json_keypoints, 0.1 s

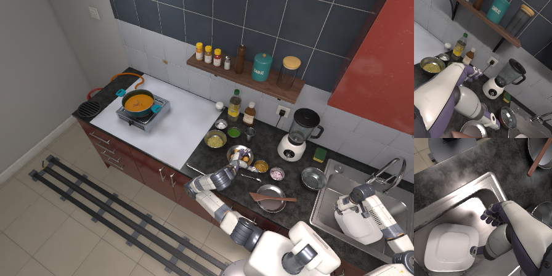R 550 -189 969, 28 -51 -81, -39 71 -58, 62, tips 15 8 125, 21 86 125, 4 85 125, -13 86 121, -28 88 109. L 336 351 1272, 67 -64 -38, -68 -74 4, 96, tips 15 12 123, 21 -106 124, 4 -106 125, -13 -107 122, -28 -104 102. Base. Camera -296 178 2275, 49 34 -80, 58 -81 1
{"right": {"points": [515.8, -127.4, 1066.2, 565.6, -218.0, 992.9, 533.9, -159.3, 944.8], "thumb": [15.1, 8.1, 124.6], "index": [21.3, 85.5, 125.2], "middle": [3.5, 85.0, 125.5], "ring": [-12.8, 85.5, 121.5], "little": [-27.6, 88.5, 109.1]}, "left": {"points": [255.2, 427.1, 1317.5, 296.3, 308.0, 1274.0, 374.7, 393.4, 1269.1], "thumb": [15.0, 12.0, 123.1], "index": [21.1, -105.6, 124.2], "middle": [4.0, -106.2, 125.3], "ring": [-12.6, -106.9, 121.5], "little": [-28.1, -104.4, 102.2]}, "base": [0.0, 0.0, 0.000]}

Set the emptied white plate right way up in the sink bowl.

{"right": {"points": [516.1, -126.0, 1065.3, 565.9, -216.8, 992.0, 534.1, -157.8, 943.8], "thumb": [15.2, 7.8, 124.6], "index": [21.2, 85.0, 125.2], "middle": [3.6, 85.2, 125.5], "ring": [-12.7, 85.7, 121.5], "little": [-27.6, 87.8, 109.1]}, "left": {"points": [255.3, 427.0, 1317.5, 296.4, 308.0, 1274.0, 374.8, 393.3, 1269.2]}, "base": [-0.1, 0.1, 0.000]}
